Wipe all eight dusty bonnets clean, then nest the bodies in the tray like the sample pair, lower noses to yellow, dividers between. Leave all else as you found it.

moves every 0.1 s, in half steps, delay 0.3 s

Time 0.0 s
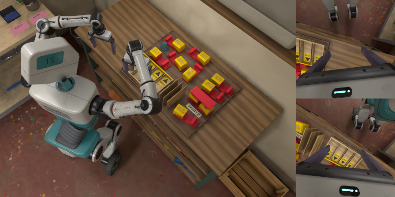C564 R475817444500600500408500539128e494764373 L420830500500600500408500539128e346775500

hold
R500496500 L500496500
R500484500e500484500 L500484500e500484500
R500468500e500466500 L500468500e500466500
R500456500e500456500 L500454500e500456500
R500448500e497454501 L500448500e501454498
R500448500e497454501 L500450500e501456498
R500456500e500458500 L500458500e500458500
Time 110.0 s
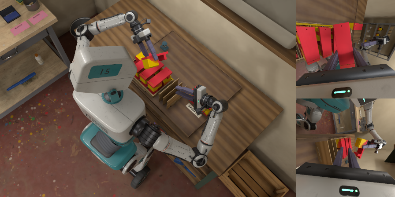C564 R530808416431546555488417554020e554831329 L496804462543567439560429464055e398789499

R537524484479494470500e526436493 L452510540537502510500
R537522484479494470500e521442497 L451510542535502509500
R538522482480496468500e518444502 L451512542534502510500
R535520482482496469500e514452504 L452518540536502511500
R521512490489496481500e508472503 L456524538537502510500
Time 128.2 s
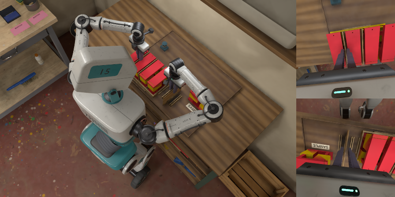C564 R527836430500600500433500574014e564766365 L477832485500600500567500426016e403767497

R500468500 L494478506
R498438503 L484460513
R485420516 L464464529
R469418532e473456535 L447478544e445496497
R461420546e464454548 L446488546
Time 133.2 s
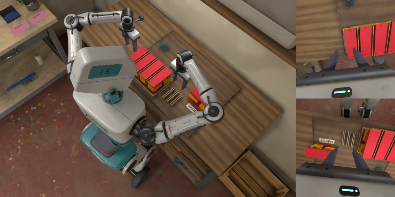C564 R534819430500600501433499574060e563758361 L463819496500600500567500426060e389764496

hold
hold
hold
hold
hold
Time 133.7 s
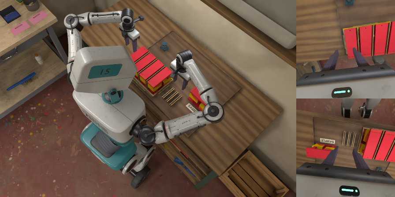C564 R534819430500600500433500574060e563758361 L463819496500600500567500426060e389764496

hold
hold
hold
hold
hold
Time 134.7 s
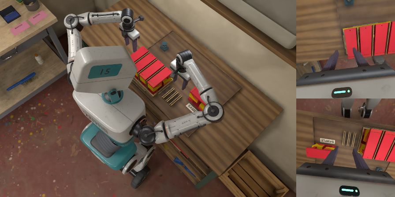C564 R534819430500600500433500574060e563758361 L463819496500600500567500426060e389764496

hold
hold
hold
hold
hold
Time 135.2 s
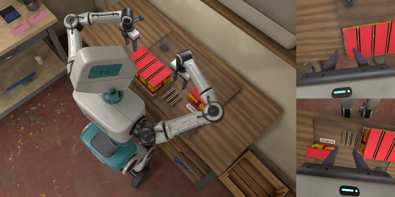C564 R534819430500600500433500574060e563758361 L463819496500600500567500426060e389764496

done
